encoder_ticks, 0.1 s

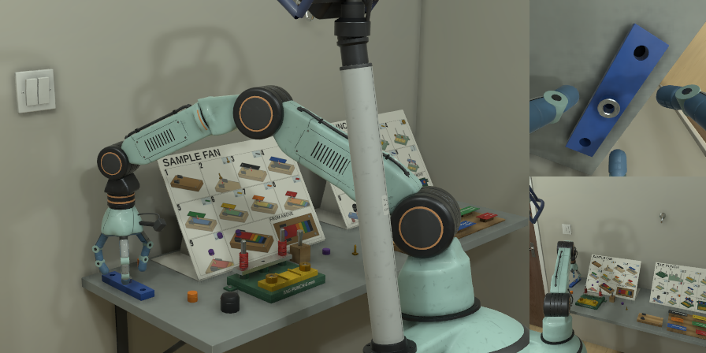R joints -26 45 62 -5 63 -61, 556 275 46, 0 1 -100, 3 100 1, 76, tips 0 -46 147, 40 23 146, -40 23 147. Torso joints 187. Base. Camera -838 1209 685, 69 -68 -25, -70 -71 0
1757,2557,2756,1994,2766,1355,76,0,-46,147,40,23,146,-40,23,147,187,0,0,2048

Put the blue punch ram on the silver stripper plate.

1757,2554,2761,1994,2761,1353,76,0,-47,146,40,23,146,-40,23,146,187,0,0,2048
